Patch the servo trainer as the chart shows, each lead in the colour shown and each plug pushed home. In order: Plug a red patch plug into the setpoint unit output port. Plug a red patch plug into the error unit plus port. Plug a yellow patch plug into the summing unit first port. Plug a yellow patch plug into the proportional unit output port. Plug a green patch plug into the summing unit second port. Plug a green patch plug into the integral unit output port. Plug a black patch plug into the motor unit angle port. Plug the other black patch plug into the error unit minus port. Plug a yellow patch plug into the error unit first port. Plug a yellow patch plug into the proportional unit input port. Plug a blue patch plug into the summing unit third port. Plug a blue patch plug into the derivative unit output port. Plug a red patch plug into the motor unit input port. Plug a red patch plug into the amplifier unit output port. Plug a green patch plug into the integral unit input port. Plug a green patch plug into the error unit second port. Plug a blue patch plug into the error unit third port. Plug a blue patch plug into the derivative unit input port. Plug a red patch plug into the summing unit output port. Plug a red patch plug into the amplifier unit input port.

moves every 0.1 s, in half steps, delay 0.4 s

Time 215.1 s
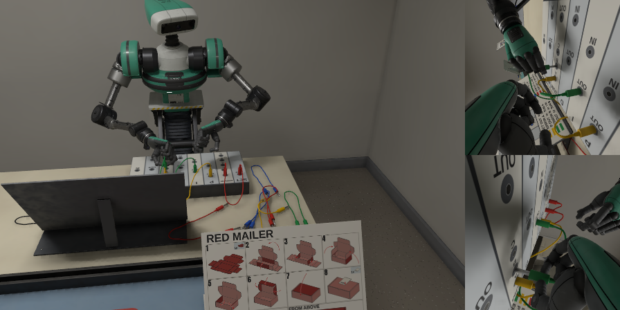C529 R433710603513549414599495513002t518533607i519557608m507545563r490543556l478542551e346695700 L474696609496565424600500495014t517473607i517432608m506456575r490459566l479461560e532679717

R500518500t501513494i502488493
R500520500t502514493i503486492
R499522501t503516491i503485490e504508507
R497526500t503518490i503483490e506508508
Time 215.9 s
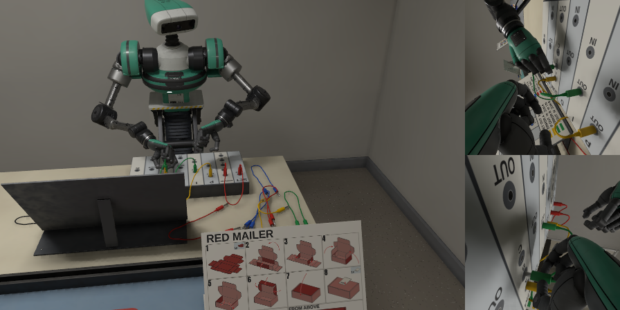C529 R433714603513556418599495513002t516534606i519557608m507545563r490543556l478542551e347695699 L474696609496565424600500495014t517473607i517432608m506456575r490459566l479461560e532679717

R500522500
R500524500
hold
R500520500
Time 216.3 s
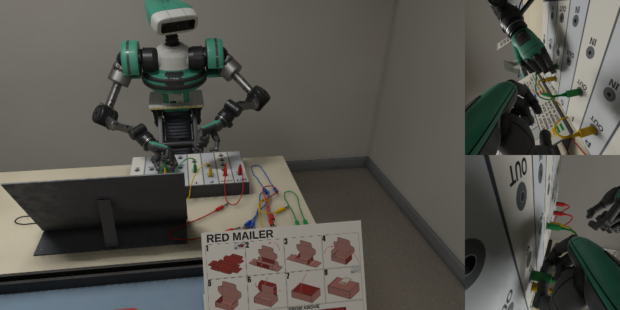C529 R433716603513557419599495513001t515534606i519557608m507545563r490543556l478542551e348695699 L474696609496565424600500495014t517473607i517432608m506456575r490459566l479461560e532679717

R500514500
R500506500
R500504500
hold
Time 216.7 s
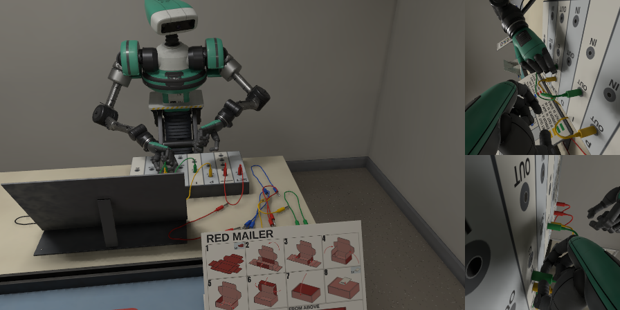C529 R433716603513556418599494512001t514535606i519557608m507545563r490543555l478542551e348695699 L474696610496565424600500495014t517473607i517432608m506456575r490459566l479461560e532679717

hold
L503494500t500503500i500498500
Rt504512494i502489493m500499502r500499502l501499502 L504488501500498500500
Rt503501499i500501498m500499506r500499504l501499503 L507482501500494500500
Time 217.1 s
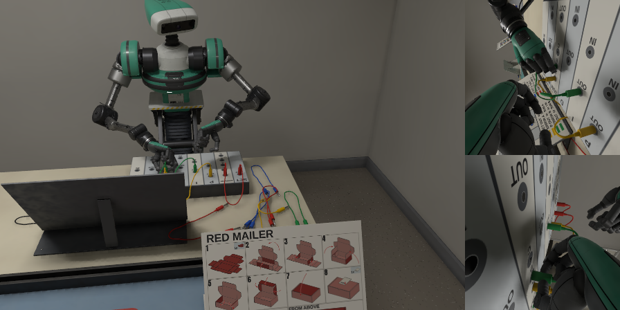C529 R433716603513557419599495513001t515535606i519557608m507545563r490543555l478542551e348695699 L474696609496565424600500495014t517473607i517432608m506456575r490459566l479461560e532679717

R499504501t502494500i498510500m500497508r500498508l501497506 L507478501500492500500
R499502510t502492501i498511500m500499508r500499506l501498506 L510474501500492500500
R499494518t501492501m499500506l500499505 L511476503499492499500
R497484527i499503500r500500503l500499502 L513476504497492500500
R495476534t500499500l500500502 L513476504499490501500
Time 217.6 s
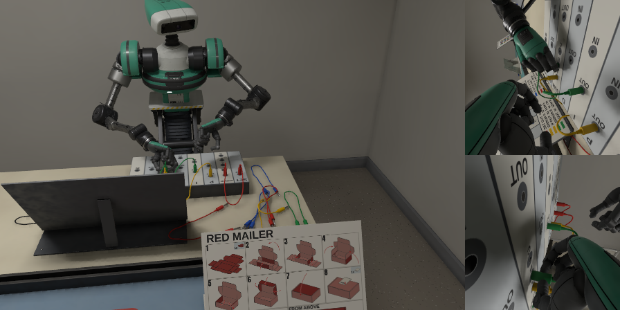C529 R433716603513557419599495513001t516534606i519558607m507544566r490542558l479541552e348695699 L475694609498565424600500497018t517476607i517430608m506456575r490459566l479461560e533678717

R497460527502502504500i500499500r500500502 L513476504499490501500
R498440514503504508500 L513476504499492499500
R500426497509512508500 L514478502499492499500
R500424489514520505500 L514478502500492500500
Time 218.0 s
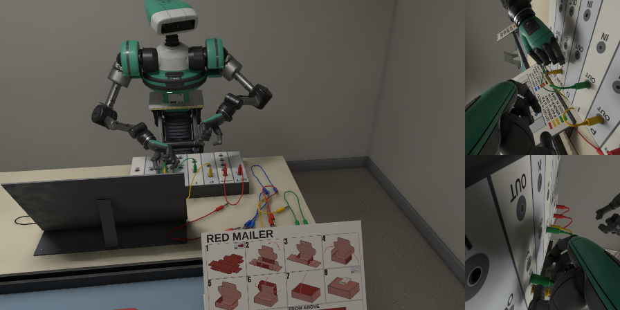C529 R432715608513557419599495513015t518526607i517568608m506543574r490540565l479539559e345696703 L478688610503564423600500504018t517476607i517430608m506456575r490459566l479461560e536676718

R500436486520526502500 L516480504499492501500
R500450486523530499500 L517478505497492500500
R500460486524532498500 L518480504499490499500
R501462487523530497500 L518480504499490499500
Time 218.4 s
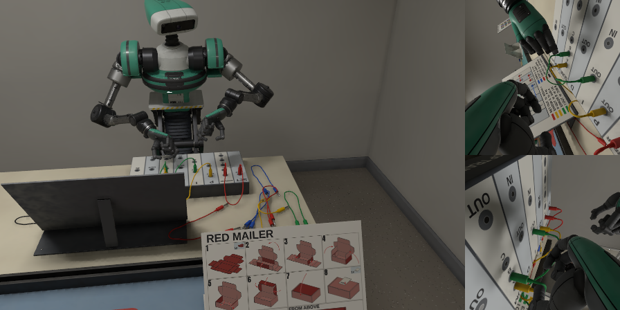C529 R431704610507560420600499508014t517526606i517568608m506543574r490541566l479539560e346695700 L480684610508564423600500510018t517476607i517430608m506456575r490459566l479461560e537675719

R500466486523530497500 L518482504499492499500
R500468486524532495500 L520482505500492500500
R500468486522532494500 L520482505499492501500
R500470486521530492500 L520484505497492500500
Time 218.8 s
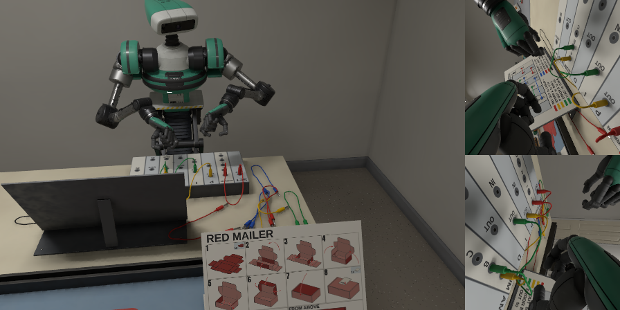C529 R431693607491572431599499487014t517526606i517568608m506543575r490541566l479539560e355692692 L484680611513563423599500516018t517476607i517430608m506456575r490459566l479461560e539673720

R500472486520530491500 L521486506499492499500
R500472483518530490500e520468470 L523486505499492499500
R500474483519530488500e510462469 L523486505500492500500
R498478482519532488500e503458470 L523486505500492500500
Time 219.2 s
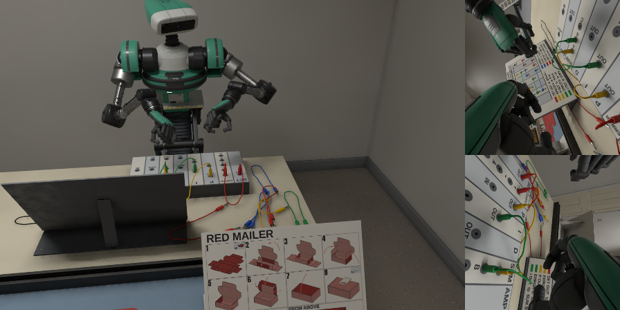C529 R430686605480583447593500464014t517526606i517568608m506543575r490541566l479539560e364688685 L488676612517562424597500522018t517476607i517430608m506456575r490459566l479461560e540672722

R500478483518532487500e505462474 L523486505499492499500
R497480480517530485500e501462476 L521488506499492499500
R498482482516530483500e499466480 L523490505499492499500
R497482480514530483500e498466482 L523488505497492500500
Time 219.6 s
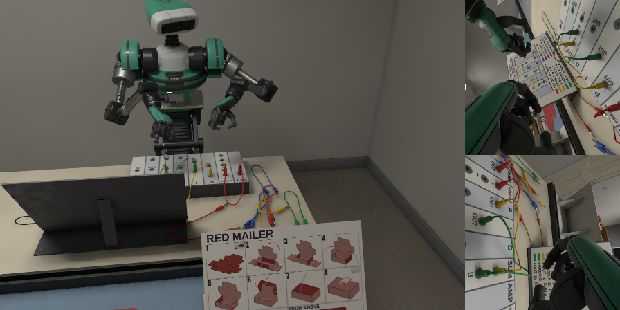C529 R430681602477592467582500442014t517526606i517568608m506543575r490541566l479539560e370679677 L494672613523561424596500529018t517476607i517430608m506456575r490459566l479461560e543670724

R498484479514530483500e504474487 L524490506499492501500
R498486479512532481500e504474487 L524490506500492500500
R499488480511532480500e500476489 L526492505499492499500
R497490477511530480500e503482491 L526492505499492499500
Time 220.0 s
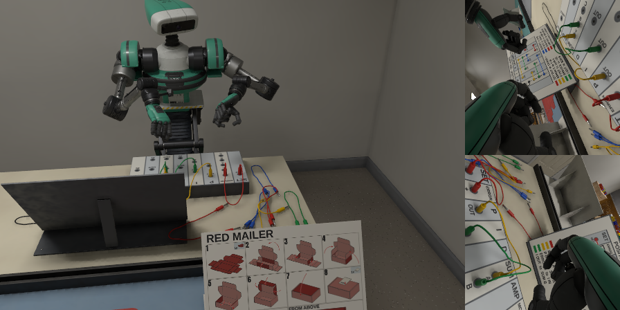C529 R430677598481596482568500427014t517526606i517568608m506543575r490541566l479539560e370673673 L498670614527560425594500534018t517476607i517430608m506456575r490459566l479461560e544669726

R497492477511530480500e505486494 L524492506500494500500
R499492477509530479500e498484493 L524492506500494500500
R498494476506532479500e496488496 L526492505499492499500
R498496476504530479500 L524494506499492499500
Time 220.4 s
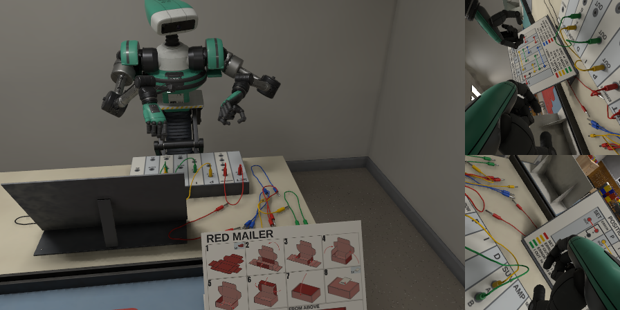C529 R430674594492600495549500413014t517526606i517568608m506543575r490541566l479539560e370667671 L504668616531560426592500539018t517476607i517430608m506456575r490459566l479461560e546667729

R498496482504524482500 L520494505
R498500487504518487500e499496499 L516498504500496500500
R498500493501510493500e493494499
hold
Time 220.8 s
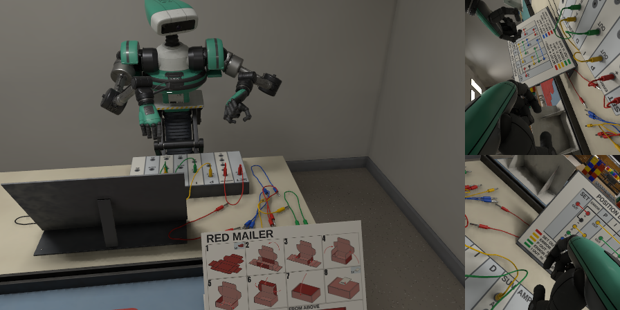C529 R430673589509600502525500403014t517526606i517568608m506543575r490541566l479539560e371664669 L510666617536559428590500545018t517476607i517430608m506456575r490459566l479461560e548665732

hold
hold
hold
B502494500
